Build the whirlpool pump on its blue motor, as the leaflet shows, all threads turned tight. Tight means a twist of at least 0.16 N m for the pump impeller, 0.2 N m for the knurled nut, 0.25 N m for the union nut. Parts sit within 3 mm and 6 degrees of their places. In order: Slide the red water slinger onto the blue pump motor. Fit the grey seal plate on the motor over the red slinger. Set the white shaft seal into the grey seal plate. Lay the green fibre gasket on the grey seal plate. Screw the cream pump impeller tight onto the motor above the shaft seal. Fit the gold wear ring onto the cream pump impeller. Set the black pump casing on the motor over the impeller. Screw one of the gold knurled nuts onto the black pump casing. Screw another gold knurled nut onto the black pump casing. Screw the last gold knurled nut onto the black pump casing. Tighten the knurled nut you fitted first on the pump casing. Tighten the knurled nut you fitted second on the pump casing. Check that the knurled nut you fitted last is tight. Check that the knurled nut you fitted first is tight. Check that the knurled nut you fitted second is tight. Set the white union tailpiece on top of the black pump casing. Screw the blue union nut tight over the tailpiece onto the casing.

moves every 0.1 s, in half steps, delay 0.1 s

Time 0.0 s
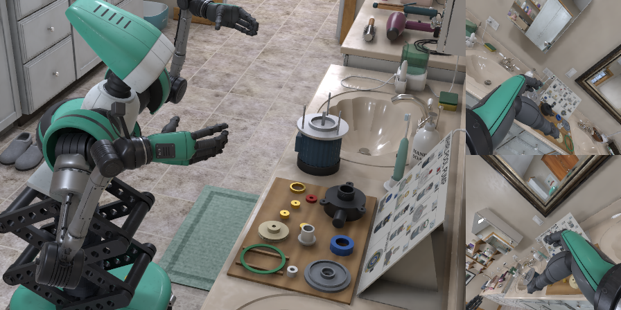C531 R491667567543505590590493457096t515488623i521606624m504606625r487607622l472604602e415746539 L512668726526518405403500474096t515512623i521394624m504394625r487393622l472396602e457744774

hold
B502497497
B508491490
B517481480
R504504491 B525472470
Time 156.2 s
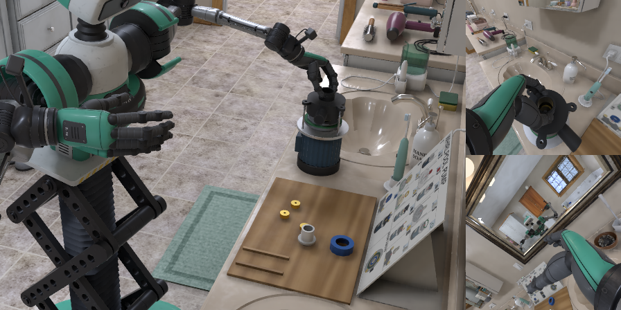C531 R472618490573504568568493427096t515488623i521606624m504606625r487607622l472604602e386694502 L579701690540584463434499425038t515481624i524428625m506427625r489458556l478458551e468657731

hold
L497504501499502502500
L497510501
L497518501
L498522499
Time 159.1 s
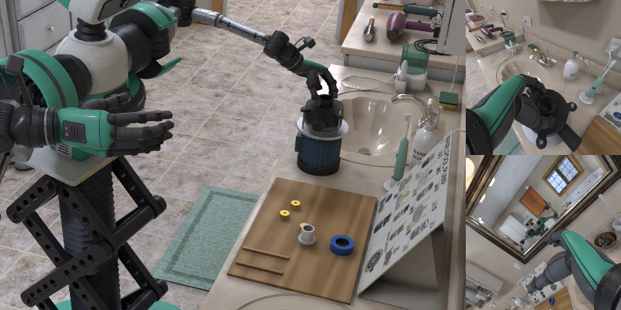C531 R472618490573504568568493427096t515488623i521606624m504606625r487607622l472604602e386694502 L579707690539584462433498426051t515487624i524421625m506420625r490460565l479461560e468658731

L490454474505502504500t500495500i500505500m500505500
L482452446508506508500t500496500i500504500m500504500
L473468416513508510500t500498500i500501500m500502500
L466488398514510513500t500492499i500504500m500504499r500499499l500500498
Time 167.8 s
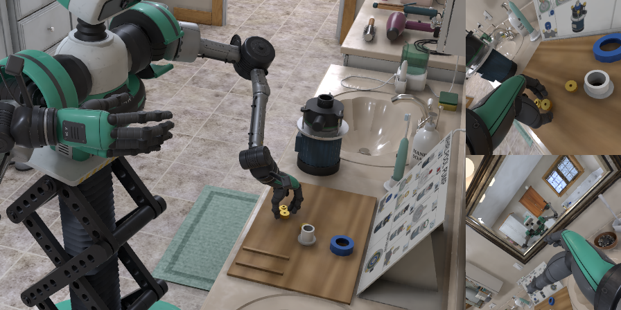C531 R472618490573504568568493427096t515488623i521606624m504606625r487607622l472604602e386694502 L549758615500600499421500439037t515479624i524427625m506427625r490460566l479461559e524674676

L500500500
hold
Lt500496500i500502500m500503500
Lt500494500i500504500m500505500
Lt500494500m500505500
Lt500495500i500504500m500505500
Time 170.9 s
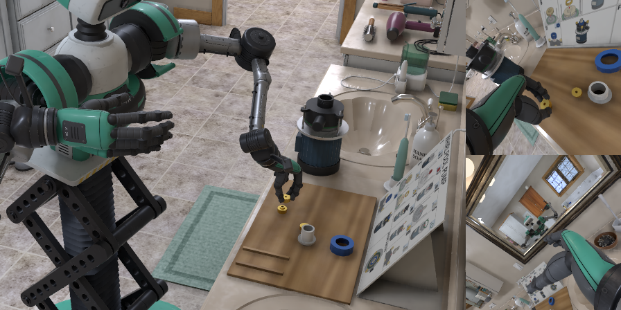C531 R472618490573504568568493427096t515488623i521606624m504606625r487607622l472604602e386694502 L549744615500600499421500439016t516469624i524439625m506436625r490458556l478459551e524668680

L521418551500514500500
L527414569502518501500i498508497e465452589
L530416576502520501500t501483494i498509497m500508496e454456589
L530418576502520501500t501480493i498510497m500509496
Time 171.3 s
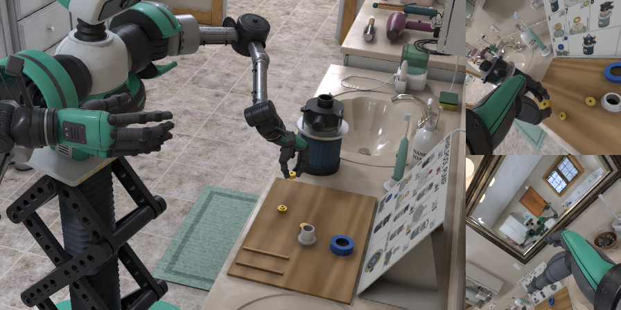C531 R472618490573504568568493427096t515488623i521606624m504606625r487607622l472604602e386694502 L552728624500600499416500445016t516469624i524439625m506436625r490457556l478458551e520661693

L532418577500520500500t502479493
L532418577500520500500m500510496
L531420579500520500500
L534426583502522501500
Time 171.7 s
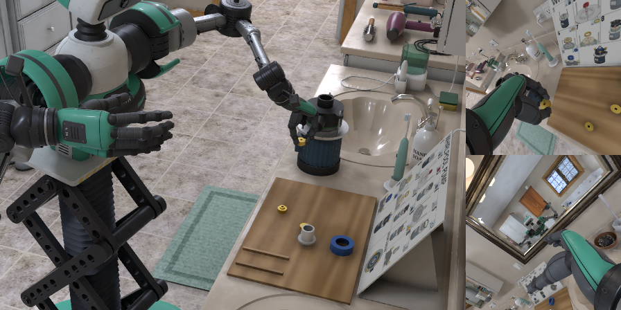C531 R472618490573504568568493427096t515488623i521606624m504606625r487607622l472604602e386694502 L559709642500600499409500460016t515469624i524439625m507436625r490457556l478458551e504655713

L536434588502522501500
L539450596500522500500
L540464603500520500500
L542480608500520500500
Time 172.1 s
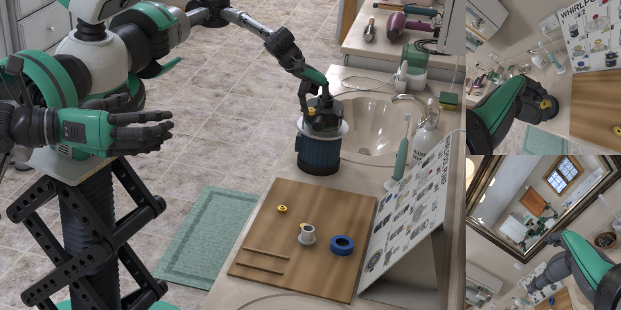C531 R472618490573504568568493427096t515488623i521606624m504606625r487607622l472604602e386694502 L566698657500600500404500472016t515469624i524439625m507436625r490457556l478458551e493655721

L544490609502520501500e447512527
L544496609502522501500e454512519
L544498609500522500500e466510513
L544498609501520498500e474504508
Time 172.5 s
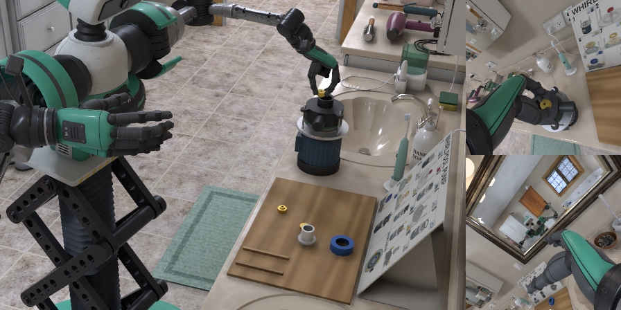C531 R472618490573504568568493427096t515488623i521606624m504606625r487607622l472604602e386693502 L576695682499600500401499489016t515469624i524439625m507436625r490457556l478458551e480657727

L541502605501520498500e487504505
L535518590501516498500e495504502
L527532569501512498500
L514542537
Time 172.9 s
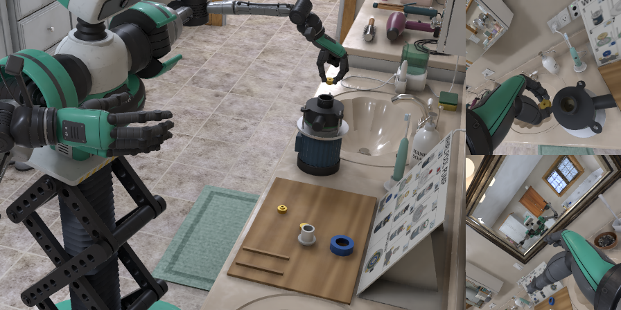C531 R472618490573504568568493427096t515488623i521606624m504606625r487607622l472604602e386693502 L583696701500600500400500500016t515469624i524439625m507436625r490457556l478458551e479657728

L503538512502504501500
L500522500
L499508497500500500500t501486496i498507498m499507498
hold
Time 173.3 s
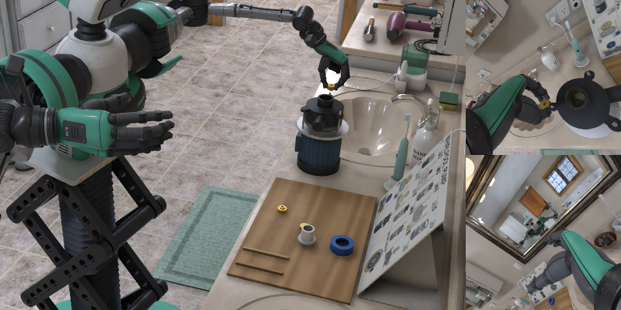C531 R472618490573504568568493427096t515488623i521606624m504606625r487607622l472604602e386694502 L585704706499600501400499504016t515469624i524439625m507436625r490457556l478458551e479657728

hold
L497504501497500497500i499508497m500507497
L496508500495500496500
L496514500
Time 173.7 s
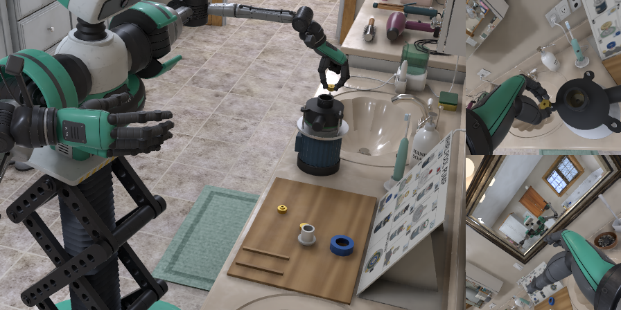C531 R472618490573504568568493427096t515488623i521606624m504606625r487607622l472604602e386694502 L585704705500600500400500504017t515469624i523439626m506436625r490457556l478458551e478657728

L497514501498504499500
L500510500500520500500
L500506500500540500500
L498502499502564501500t502484495
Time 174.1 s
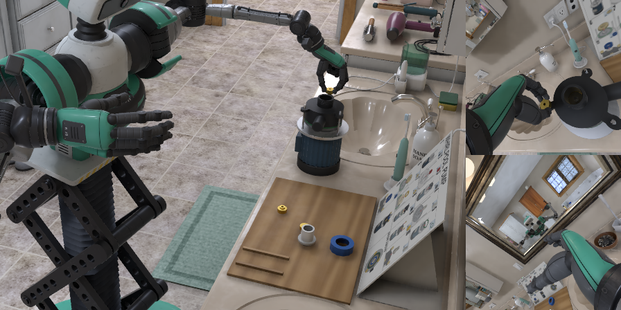C531 R472618490573504568568493427096t515488623i521606624m504606625r487607622l472604602e386694502 L584707705501600499401501512017t515469624i524439625m506436625r490457556l478458551e478657728

L498498499500584500500t502481494i498509497m499509497e527508488
L497500501500596500500t502484495i499508497m500508497
L497498501500604500500t502482494i499510497m500509496
L498498499502606501500t502480493m500510496
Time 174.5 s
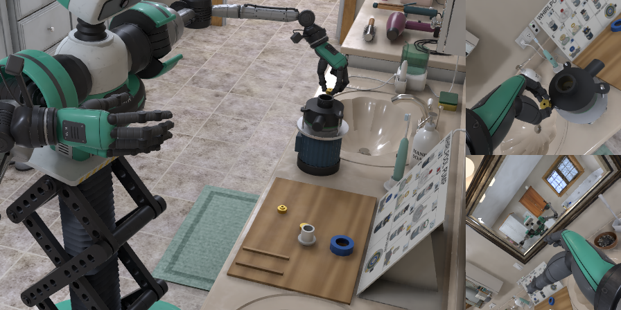C531 R472618490573504568568493427096t515488623i521606624m504606625r487607622l472604602e386694502 L584707706501600499419501558016t516469624i523439625m506436625r490457556l478458551e483658727

L498498499500606500500
L497498501501602498500
L499498502501596498500
L498496499502574501500
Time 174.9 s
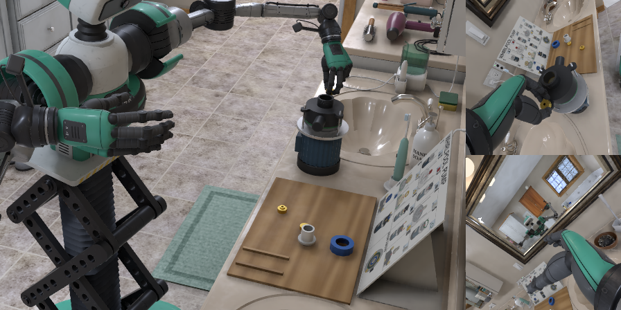C531 R472618490573504568568493427096t515488623i521606624m504606625r487607622l472604602e386694502 L584707706501600499479501598016t516469624i524440625m506436625r490457556l478458551e501655716

L499496497502538501500
hold
hold
hold
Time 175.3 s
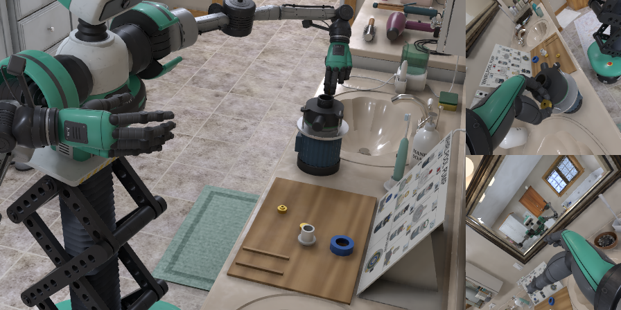C531 R473618490573504568568493427096t515488623i521606624m504606625r487607622l472604602e386694502 L584707706501600499512501599016t517469624i524440625m506437624r490457556l478458551e512654706

L502498505t500489497i499505498m500504498
L505498509500496500500t501500500i500499500m500501500
L503498508501490498500t500501500m500499500
L502500505501480498500t499502500i499500500
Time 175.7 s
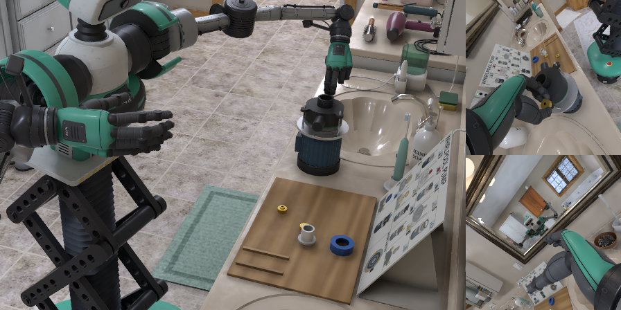C531 R472618489573504568568493427096t515488623i521606624m504606625r487607622l472604602e386694502 L584707706501600499511501599018t518469625i525437626m506435625r490457556l478458551e513654705

L502502505500456500500t499503500i499499500m500499499
L500502504500430500500t500503500i500499499m500499499
L499502502500410500500t499506500i500493499m500494500r500501504l501502502
L499500497501394498500t499504500i499493499m500494500l501503503e386522575
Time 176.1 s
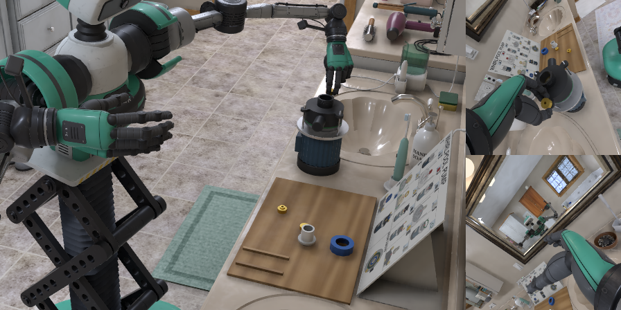C531 R472618490573504568568493427096t515488623i521606624m504606625r487607622l472604602e386694502 L584707706501600500476500597024t517473625i525435626m506432625r490457556l478458551e499655718

L500500496499388497500r500502507l501502506
Re500500500 L498498495498390495500t499501500i499499500m500501500l500501505e406522544
L500496496498396495500r500499503
L500494496498400495500r500500502l500500502
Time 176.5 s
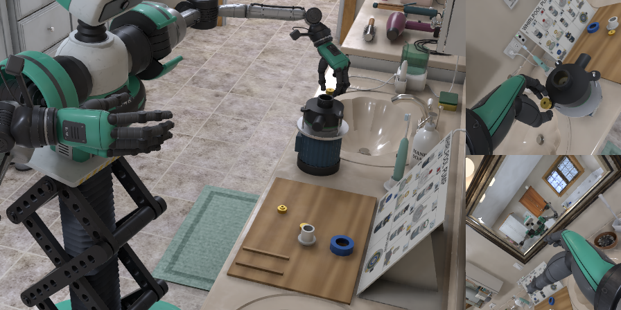C531 R472618490573504568568493427096t515488623i521606624m504606625r487607622l472604602e386694502 L584708706500600500416500555033t516476625i524429625m506428625r490459563l479461557e481659727

L499498497499404497500r500500502l500500502
L501498498499404497500e494496504
L503498497501402498500r500501501
L503496497501398498500r500501501
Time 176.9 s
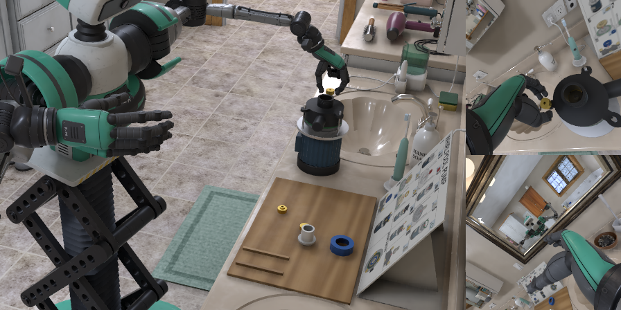C531 R472618490573504568568493427096t515488623i521606624m504606625r487607622l472604602e386694502 L584708706501600499401501490032t515476625i524429625m506430625r490459565l478461559e479657728

L501498498501390498500
L502496501501384498500
L502496501501382498500
L502498501500382500500
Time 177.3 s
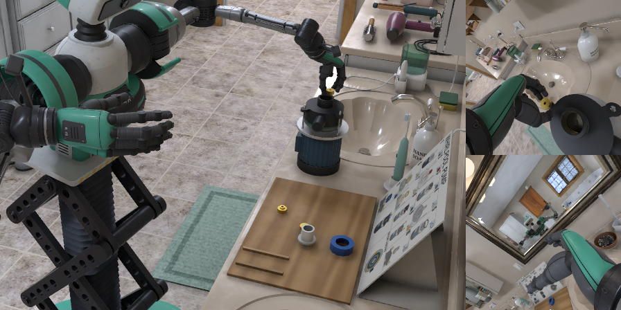C531 R472618490573504568568493427096t515488623i521606624m504606625r487607622l472604602e386694502 L584707706502600499436500423032t515476625i524429625m506430625r490460566l478461559e492655722

L503498499500382500500
L501496498502392501500e583492436
L499498497501432503500
hold
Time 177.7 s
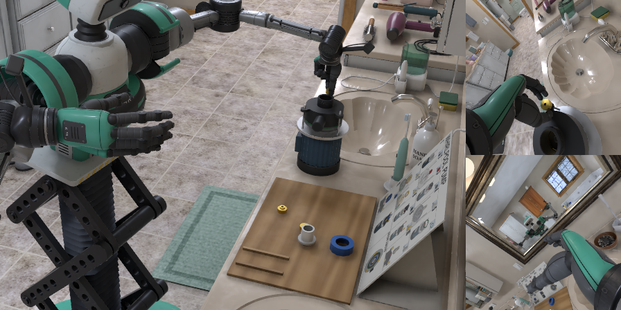C531 R472618490573504568568493427096t515488623i521606624m504606625r487607622l472604602e386694502 L585708706502600499500499400032t515476625i524429625m506430625r490460566l478461559e505655713

hold
L499498502500500500500
Lt500496500i500502501m500502501
L500500500502502501500t500495500i500504501m500504501
